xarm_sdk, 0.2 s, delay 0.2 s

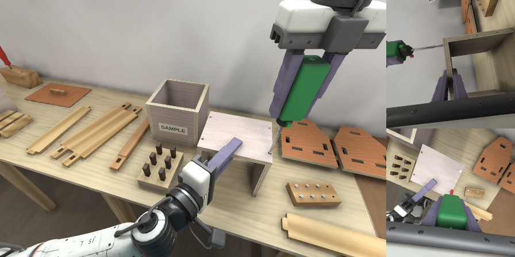R 426 -178 290, 1 0 -100, 1 -100 0, 42. L 454 -102 156, 76 -65 0, 0 0 -100, 12. Base. Head 0 43. Camera 150 1 498, 73 0 -68, 0 -100 0
right.set_servo_cartesian([426.4, -178.1, 290.0, -179.9, -0.7, 0.3])
right.set_gripper_position(278)
left.set_servo_cartesian([454.1, -102.3, 156.0, -89.9, 0.0, -130.3])
left.set_gripper_position(78)
base.move(0.0, 0.0, 0.0)
head.move(0.0, 43.0)

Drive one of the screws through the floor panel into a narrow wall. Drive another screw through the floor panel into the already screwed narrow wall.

right.set_servo_cartesian([428.4, -179.0, 273.0, -179.9, -0.4, -0.2])
right.set_gripper_position(209)
left.set_servo_cartesian([455.0, -102.4, 145.2, -91.0, -0.2, -130.2])
left.set_gripper_position(0)
base.move(-0.1, -0.1, 0.0)
head.move(0.2, 43.0)
